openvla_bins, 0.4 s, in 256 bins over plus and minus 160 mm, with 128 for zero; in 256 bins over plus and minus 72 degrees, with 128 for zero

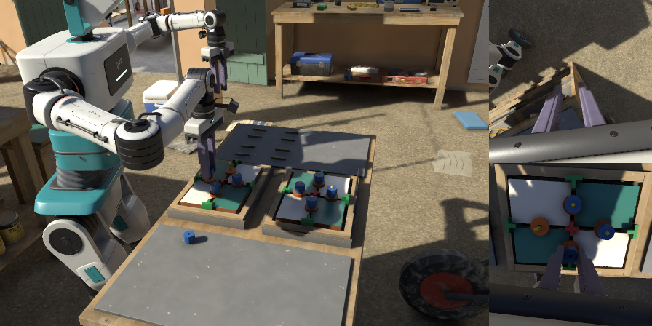R -99 19 1185, 4 87 49, -40 46 -79, 24. L -92 -285 1628, 5 88 48, 63 -40 66, 29. Camera 659, -4 -87 -48

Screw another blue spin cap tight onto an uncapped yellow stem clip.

128 128 128 132 200 168 72 128 128 128 128 128 128 58
